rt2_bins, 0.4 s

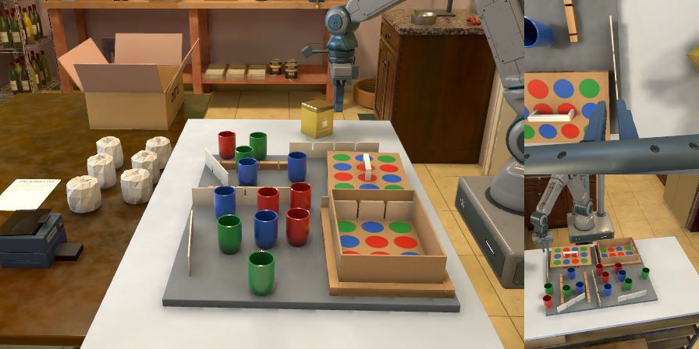R 462 -274 169, 0 0 -100, 1 -100 0, 14. Base. Camera 613 1116 632, 3 -90 -43, -100 -4 0

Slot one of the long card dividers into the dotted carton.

0 130 124 118 129 129 128 224 128 128 128
